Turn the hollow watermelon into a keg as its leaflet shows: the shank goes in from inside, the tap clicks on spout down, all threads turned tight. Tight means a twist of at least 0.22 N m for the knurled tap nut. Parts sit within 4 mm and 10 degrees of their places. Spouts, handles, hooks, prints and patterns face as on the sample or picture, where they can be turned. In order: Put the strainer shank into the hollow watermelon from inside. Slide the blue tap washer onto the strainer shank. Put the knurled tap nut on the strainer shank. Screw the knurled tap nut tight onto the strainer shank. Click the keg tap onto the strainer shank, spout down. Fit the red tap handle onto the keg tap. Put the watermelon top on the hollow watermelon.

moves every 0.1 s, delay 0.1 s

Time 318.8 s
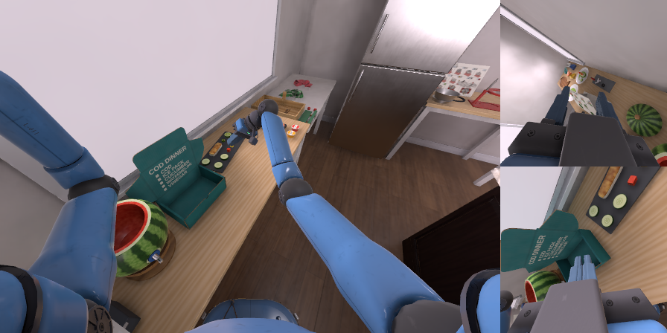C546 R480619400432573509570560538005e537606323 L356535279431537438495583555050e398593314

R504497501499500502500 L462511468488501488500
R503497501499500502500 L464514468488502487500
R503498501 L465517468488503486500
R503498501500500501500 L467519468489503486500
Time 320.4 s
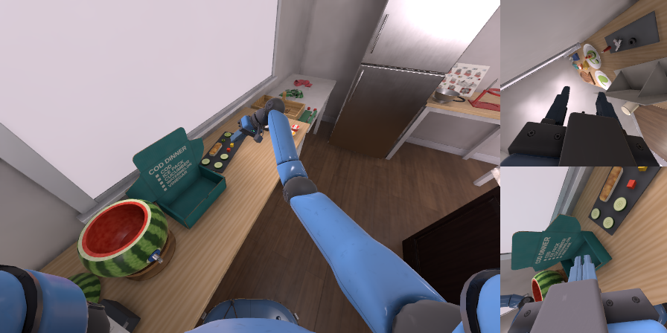C546 R483616402428569510567565537005e540606324 L304579223454547425573568498050e373618258

L487539472498505487500
R501499500 L488540472498505487500
L489542473498505487500
L490543474499505487500
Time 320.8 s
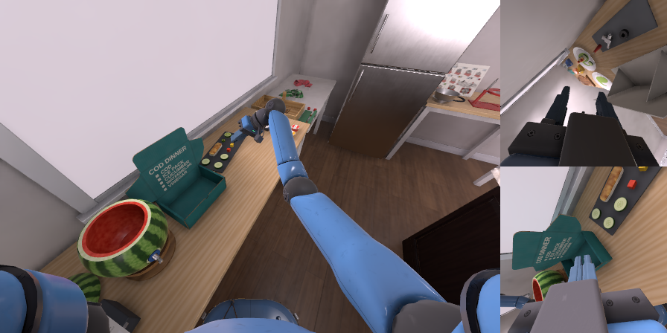C546 R483616402427568510566565537005e540606324 L298594211458553426584553490050e376623249

R501500500 L491543475500505488500
L492544477500506488500
L493545478500506488500
L494546479500505489500
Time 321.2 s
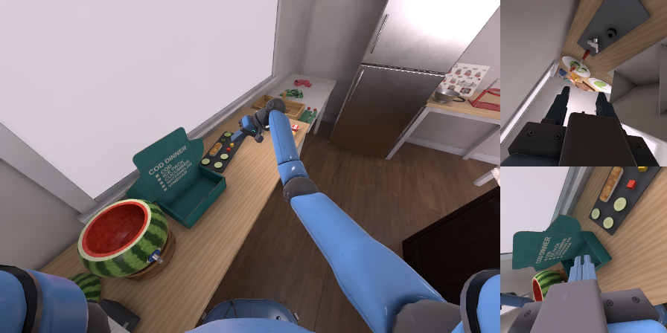C546 R484616402427568510566565537005e541606324 L293616198464560429593533482050e379627242

L495547481501506490500
R500499500 L495547483501506490500
L495547484501506490500
L496549486501507491500
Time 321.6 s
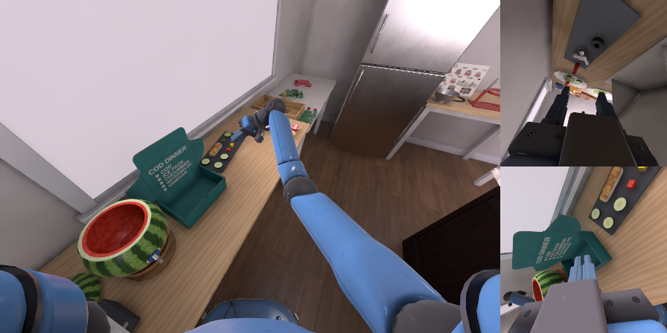C546 R484616402427568510566565537005e541606324 L290637189469566432595517474050e382630237

L497550488501507491500
L497548491501507492500
L497541494501506493500
L498532496501505495500
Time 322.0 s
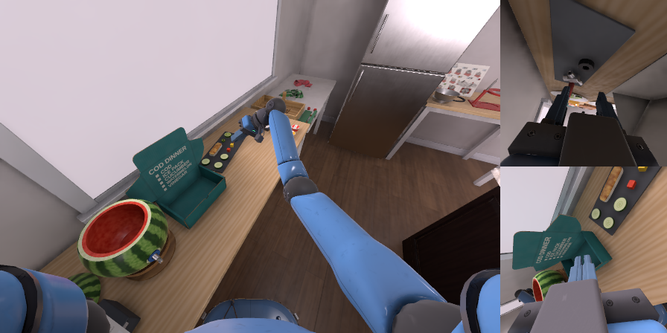C546 R484615402427568510566565537005e541606324 L288660184472571436593504464050e383631234

L498516499
L500504500
L500499500500501500500
hold
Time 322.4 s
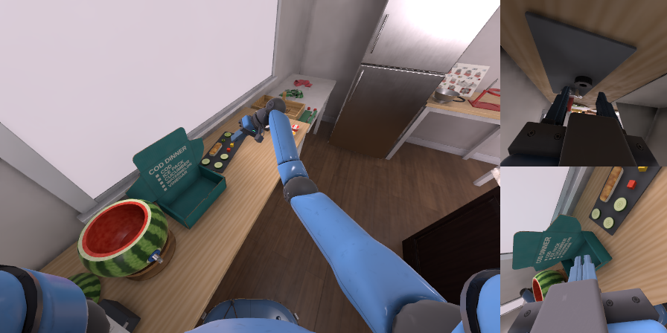C546 R484615402427568510566565537005e541606324 L288669183473573437592500460050e383630233

hold
R500500500
hold
L501500501
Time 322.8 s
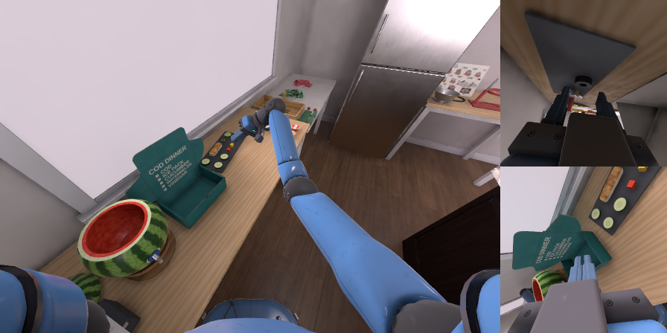C546 R484615402427568510566565537005e541606324 L287668183472573438591500459050e383630233

L501499501
hold
hold
L500500500
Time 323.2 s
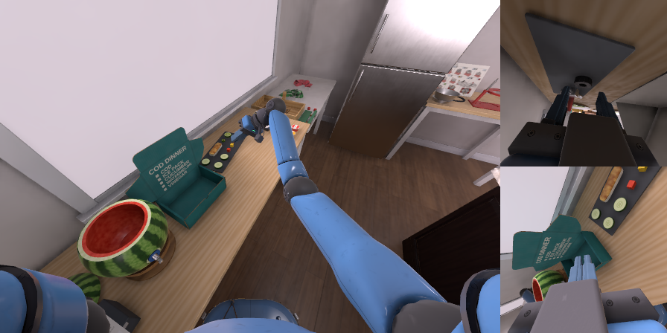C546 R484616402427568510566565537005e541606324 L288668183472573438591500459050e383630233

hold
hold
hold
hold
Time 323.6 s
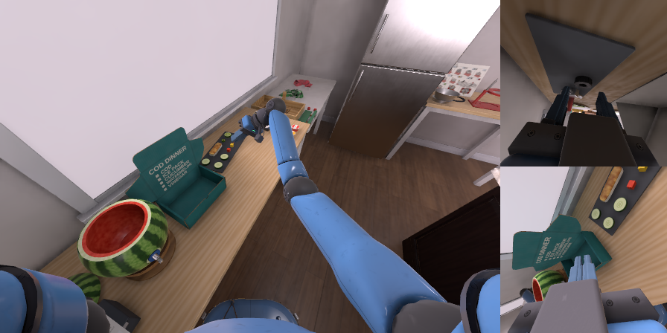C546 R484616402427568510566565537005e541606324 L288668183472573438591500459050e383630233

hold
hold
hold
L496507494
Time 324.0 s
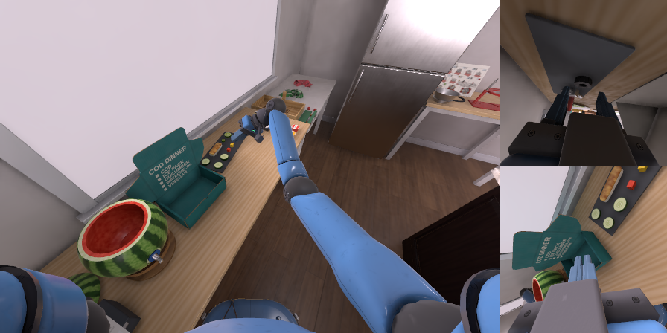C546 R484616402427568510566565537005e541606324 L288668183472573438591500459050e383630233

L493514488
L493517485
L494516486
L497509492
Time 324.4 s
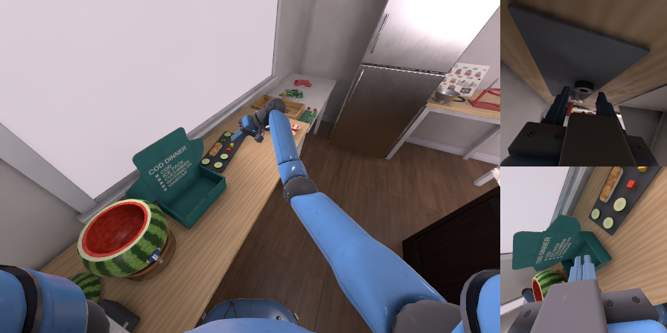C546 R484616402427568510566565537005e540606324 L286673180472573438591500460050e380627230

L499502498
hold
L500499500500500500473
hold
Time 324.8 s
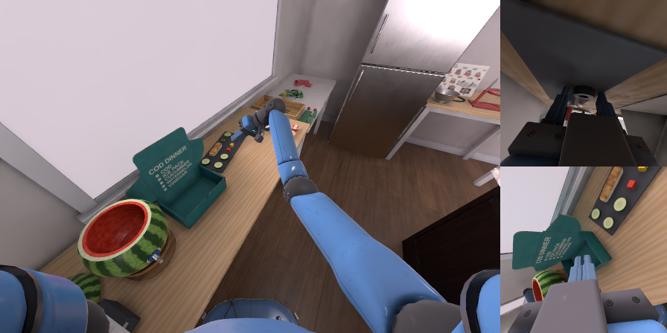C546 R484616402427568510566565537005e541606324 L284676177472573438591500459050e379625229

hold
hold
hold
hold
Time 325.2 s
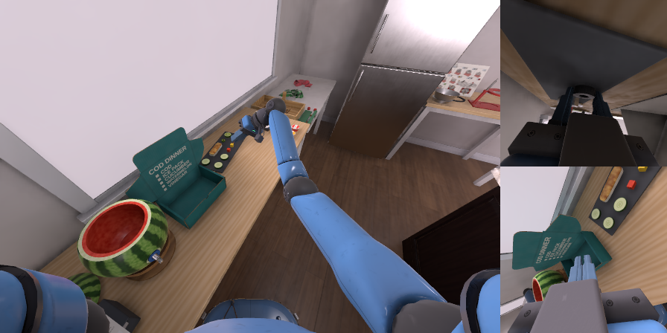C546 R484616402427568510566565537005e541606324 L284676177472573438591500459038e379625229

hold
hold
hold
hold
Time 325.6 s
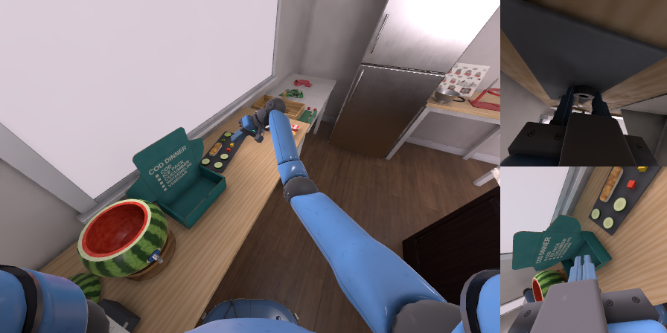C546 R484616402427568510566565537005e541606324 L284676177472573438591500459035e379625229

hold
hold
hold
hold
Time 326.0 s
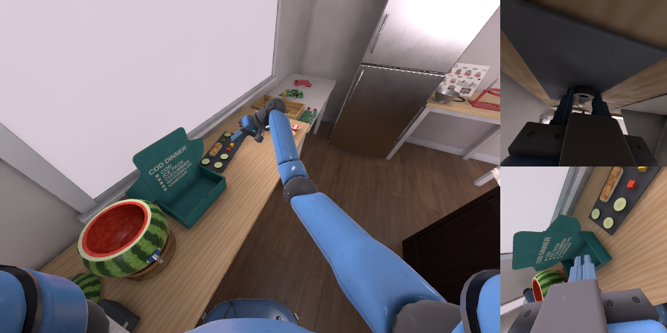C546 R484616402427568510566565537005e541606324 L284676177472573438591500459035e379625229

L500490500
L500479502501499501500
L501468507504498504500
L502461513507498508500
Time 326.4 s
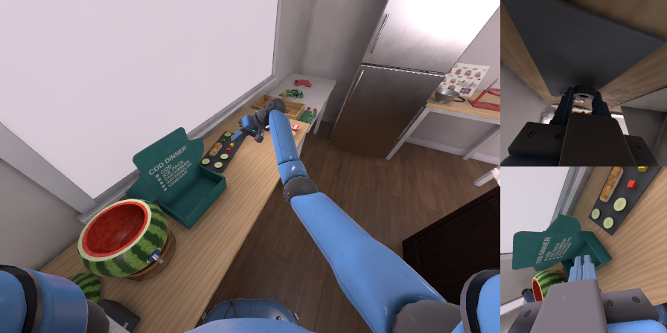C546 R484616402427568510566565537005e541606324 L284672177472573438592501460035e379625229

L504460518509498510500
L506461523511499511500
L508459526512500512500
L510458527513501512500
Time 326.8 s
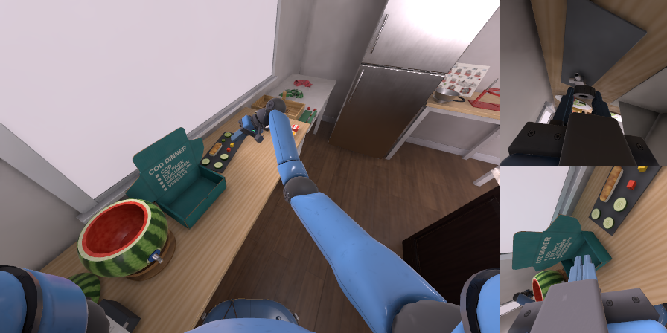C546 R484616402427568510566565537005e541606324 L286654185463576447591519464035e384631231

L511458527512503510500
L511458527512505509500
L512458528511506508500
L513458528510507507500
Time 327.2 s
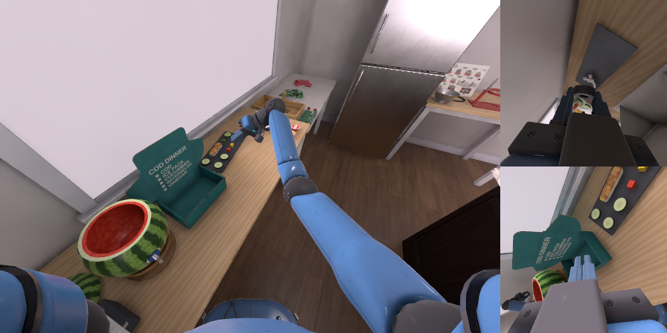C546 R484616402427568510566565537005e541606324 L290638196450577461586538465035e387634231

L513458528509508506500
L513460525508508505500
L511469520506507504500
L508479514504506503500
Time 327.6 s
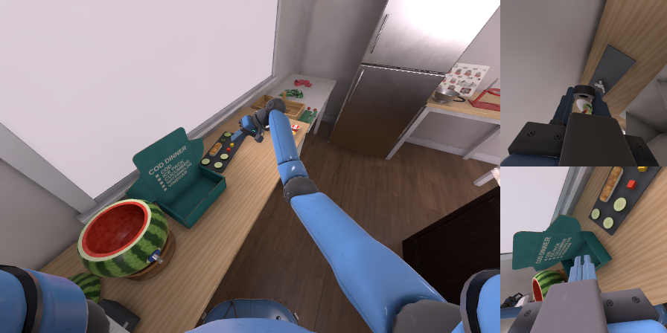C546 R484616402427568510566565537005e541606324 L297617210437575481576553462035e386633231

L503489507
hold
hold
hold
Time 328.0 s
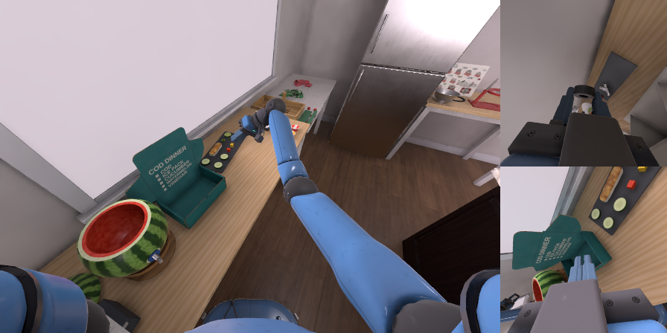C546 R484616402427568510566565537005e540606324 L299611214434574487572557460035e384632231

R500499500 L501499499
R501495500e500496499 L501494500e500495500
R501487500e500489499 L500486500e500487500
R500479500e500482500 L500479499e499480500
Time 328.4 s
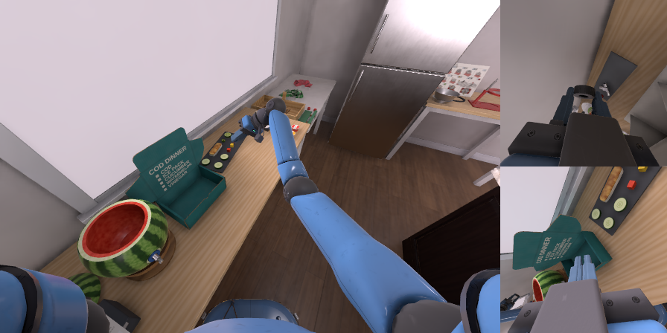C546 R484615402427568510566565537005e541606324 L299611213434574487572557460035e385632230

R500474499e500479501 L500475499e497477499
R500477499e500480500 L500477500e498479499
R500481500e500482500 L500481500e500481500
R500483500e500483499 L500483500e501482500
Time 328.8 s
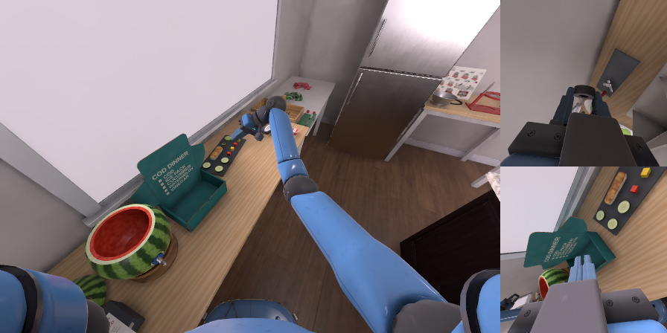C546 R484613402427568510566565537005e540604324 L299609213434574487572557460035e383630230

R500484500e500483499 L501484500e502483500
R500489500e501486498 L501489500e504486501
hold
hold
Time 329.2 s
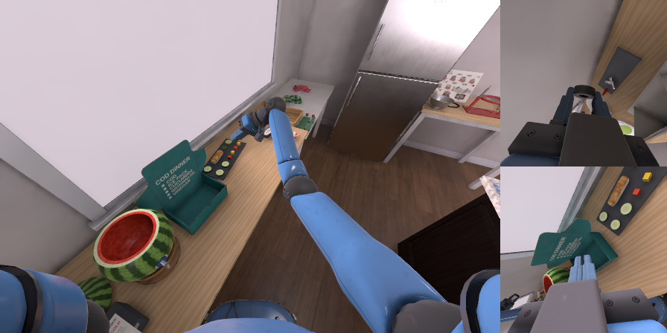C546 R484615402427568510566565537005e541606324 L299611213434574487572557460035e384632230

hold
hold
hold
hold
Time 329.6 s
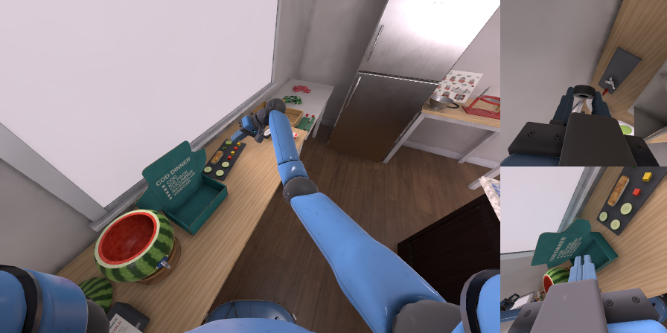C546 R484616402427568510566565537005e541606324 L299611213434574487572557460035e385632230

B497497508
B490490523
B482482541
R502496495 B476477553
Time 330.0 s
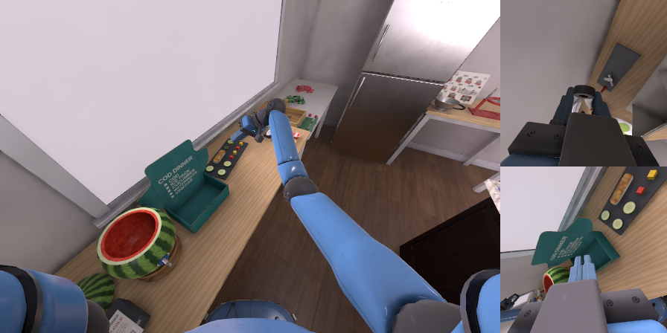C546 R484616402427568509566565536005e540606322 L299611213435574486572556460035e386632227

B473475558
B474475556
B479479548
B486486534
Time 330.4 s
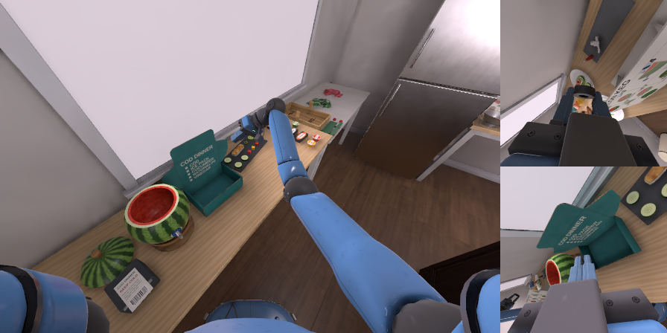C546 R484615403427568510566565537005e541606325 L299611214434574487572557461035e385632232

B494494516
B498499511
B497500522
B491499540
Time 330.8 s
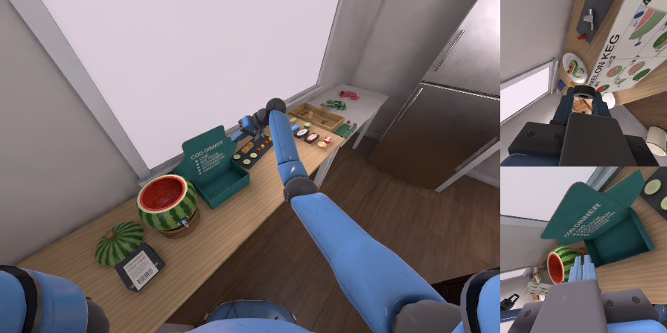C546 R484615402427568510566565537005e540606324 L299611214434574487572557460035e384632231

B487497553
B484497559
B485497557
B488498548
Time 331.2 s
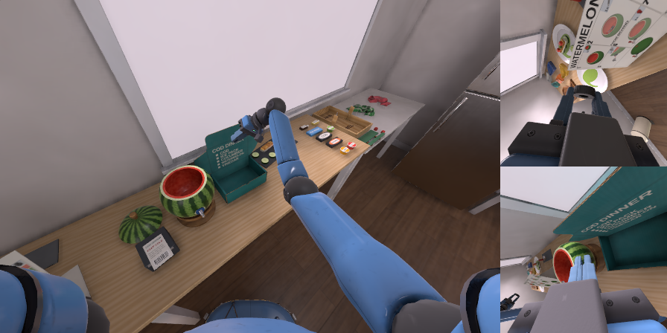C546 R484616402427568509566565537005e541606324 L299612213435574486572557460035e385632230

B492498534
B497499516
hold
L501499502
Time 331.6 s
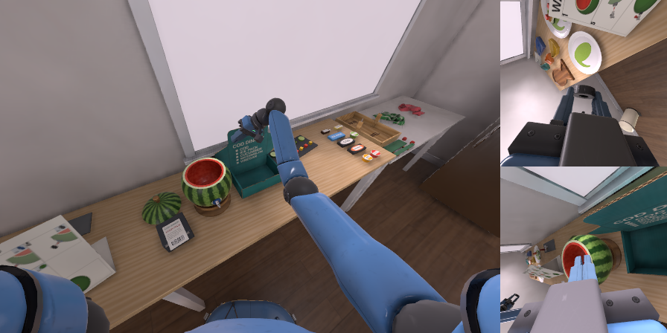C546 R484615402428568510566565537005e541606325 L299612214434574487572557461035e385632231

hold
hold
hold
hold
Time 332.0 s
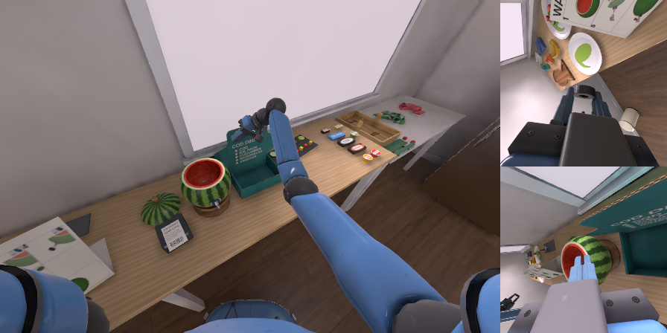C546 R484616402427568510566565537005e540606323 L299611213434574487572557460035e384632230

hold
hold
hold
hold
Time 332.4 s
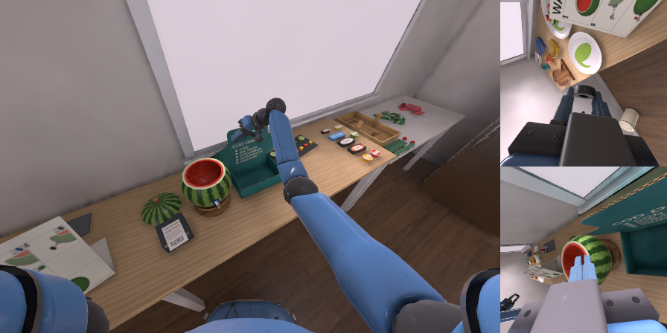C546 R484615402427568510566565537005e541606324 L299611213434574487572557461035e385632231

hold
hold
hold
hold
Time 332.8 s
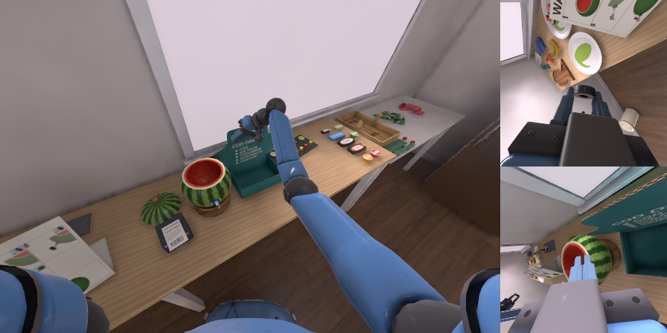C546 R484615402427568510566565537005e541606324 L299611213434574487572557461035e385632231

hold
hold
hold
hold
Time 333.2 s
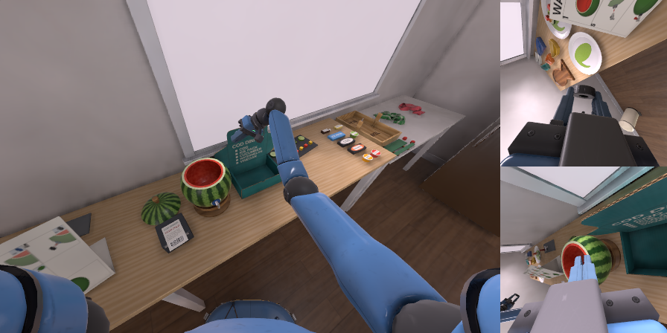C546 R484616402427568510566565537005e541606324 L299611213434574487572557460035e385632230

hold
hold
hold
hold
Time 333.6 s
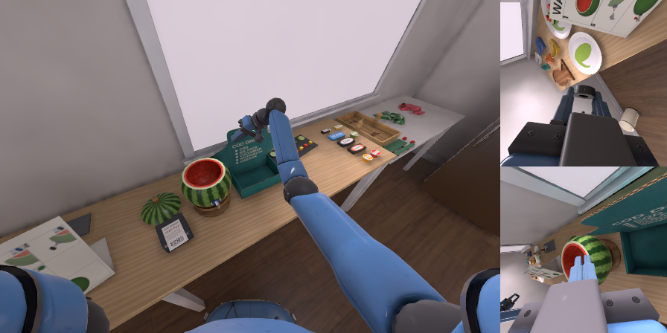C546 R484615402427568510566565537005e541606324 L299611213434574487572557460035e385632231

hold
hold
hold
hold
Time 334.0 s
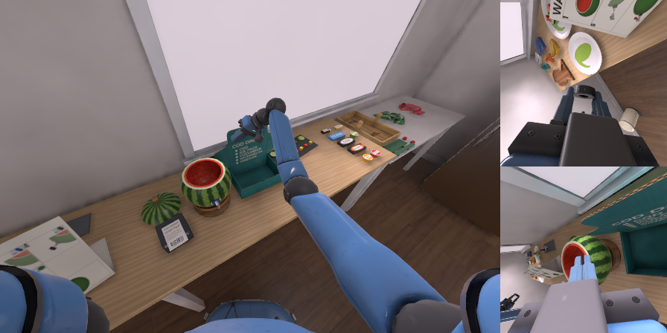C546 R484615402427568510566565537005e541606324 L299611213434574487572557460035e385632231

hold
hold
hold
hold
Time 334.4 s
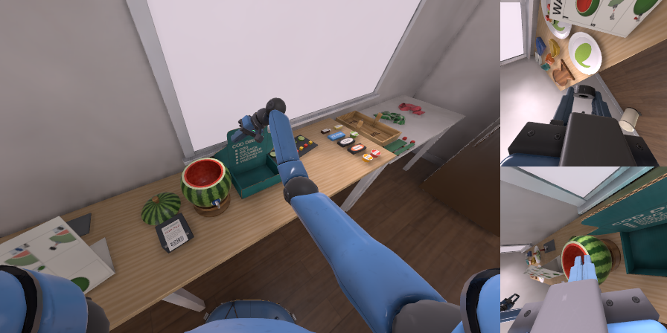C546 R484615402427568510566565537005e541606324 L299611213434574487572557460035e385632231

hold
hold
hold
hold
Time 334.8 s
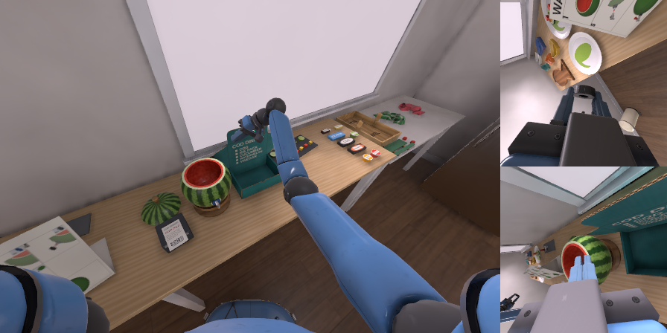C546 R484615402427568510566565537005e541606324 L299611213434574487572557460035e385632231

R493504496501499496500 L506503509503498501500
R484509492503499491500 L512507519507496502500
R476513488504499487500 L518511531511494502500
R472515485505498485500 L522514539515493502500
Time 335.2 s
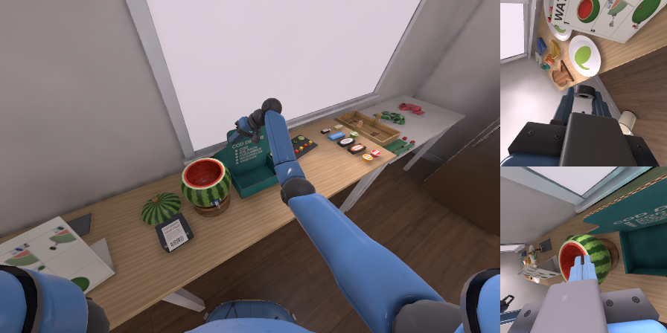C546 R480617400432573510570560539005e537606323 L302613218433574488572560466035e387634233

R471516482505498484500 L526515543516492501500
R471516481505498483500 L528515544516492500500
R472514479505498483500 L529515545517493500500
R474514478505499483500 L529515545517493499500
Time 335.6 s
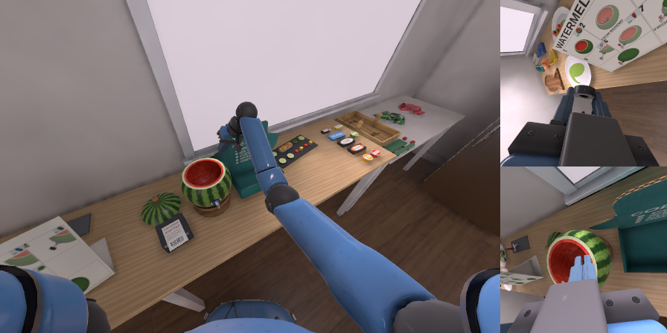C546 R470624394448584514580542544005e525608318 L312618234433574496573566486035e396643240

R474513477505499483500 L529515544517493498500
R475514476504498483500 L529515544517494497500
R479519476502498484500 L530515544516494496500
R484526478499498484500 L531514544516494495500
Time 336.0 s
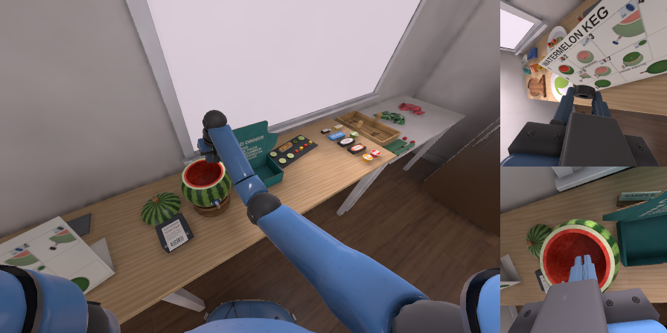C546 R456631383475595520587513548005e511609310 L326626256434574510575565515035e408650247

R493535483493499486500 L532514544516494495500
R502540488488500490500 L533514544515495494500
R509542487486500492500 L534514544515495493500
R511538483486500493500 L534513543515495493500
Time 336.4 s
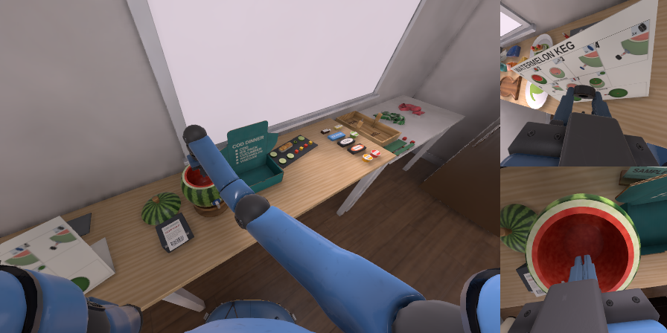C546 R452646375495599511587499550005e504604308 L341633276438576522577553536035e420654251

R511530483490500495500 L535513541515495492500
R508519486494500497500 L536512539515495491500
R504509491 L537512539515495491500
R501502497 L537512539515495490500
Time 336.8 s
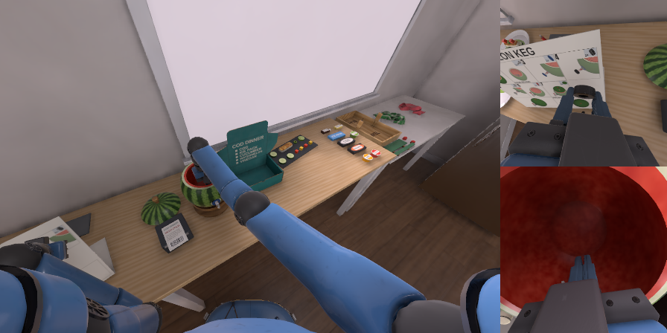C546 R457660368503600495587500550005e504603308 L356638294445577534578533552035e431657252

L539513538515495490500
L540512537514495490500
L541511535514495489500
L542511533514495488500
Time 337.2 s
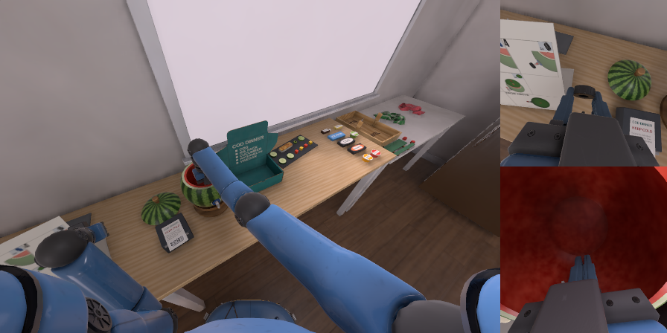C546 R457660367503600494587500550005e504604308 L373644311453575546577509564035e442659249

L543511530514496488500
L544510528514496489500
L545509525514497489500
L544508523514497488500
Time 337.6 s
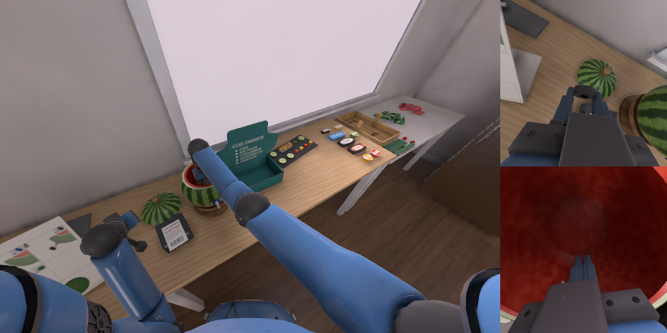C546 R457660367503600494587500550005e504604308 L393649325462572558570482569035e450659241

L537506517512498490500
L528505511509499493500
L521504508506500494500
L520503507506501495500
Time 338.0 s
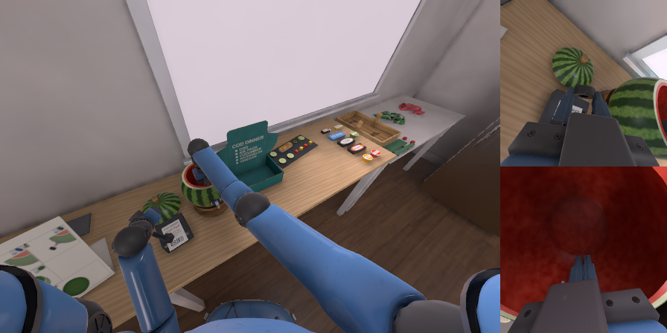C546 R457660367503600494587500550005e504604308 L409652332470566569564460566035e454658231

L530504508508501493500
L543505508511501489500
L550505506513503488500
L553505504513505488500
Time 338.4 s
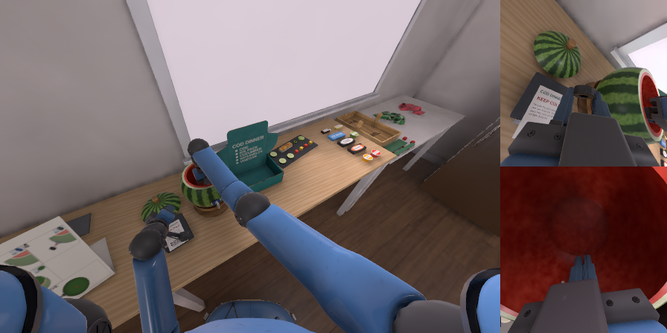C546 R457660367503600494587500550005e505604308 L420654335476561576560448561035e454657222

L554504501512507487500
L553504498512508487500
L552504495511510488500
L549503492510511489500
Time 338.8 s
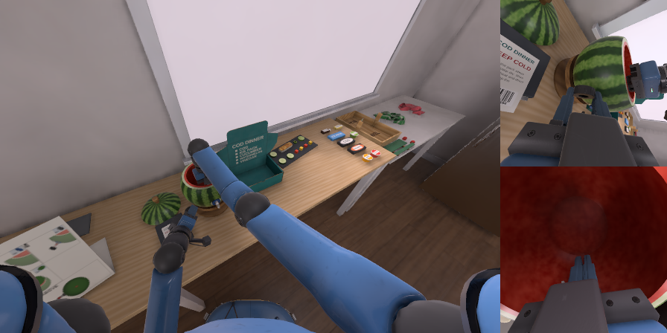C546 R457660368503600494587500550005e504604308 L446656337496547588550425542035e448652208

L540502492508509491500
L530500494506507494500
L516500497503504497500
L505500499
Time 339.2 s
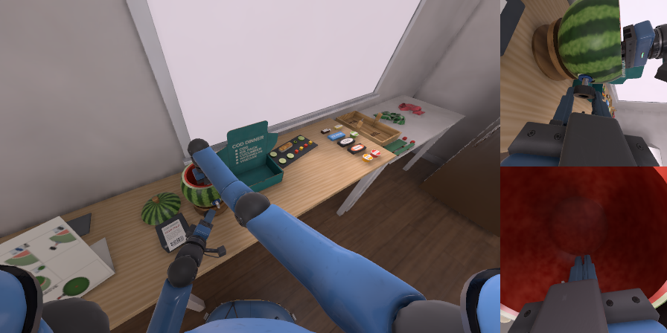C546 R457660368503600494587500550005e504604308 L463657334512536592544415528035e439649202

hold
hold
hold
hold
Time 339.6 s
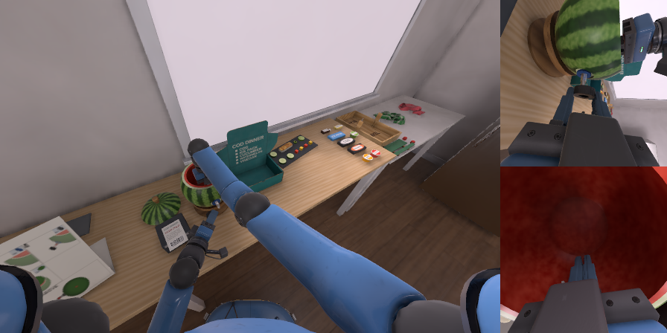C546 R457660367503600494587500550005e504604308 L465657333515534593543414525035e439649201

hold
R501500500
hold
hold
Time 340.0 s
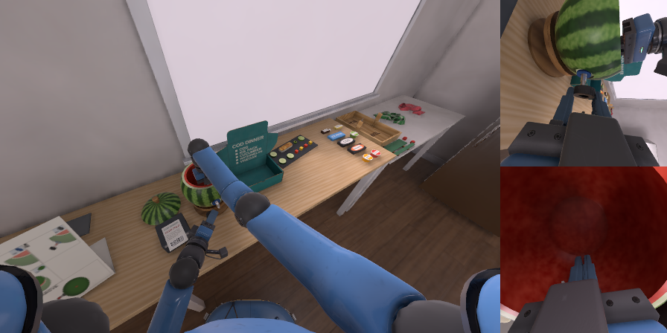C546 R457660367503600494587500550005e504604308 L465657333515534593543414525035e439649202

hold
R501501497 L504503504
R502502494 L509507509
R502502494 L513510514500501500500
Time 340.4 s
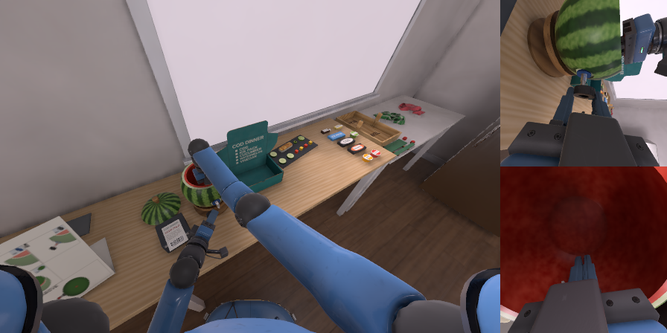C546 R457661367503600494587500550005e505605308 L466658334515534593543414525035e438649203

R502502495499501500500 L515512516
R501502497 L514511514
L510508510
L505504505
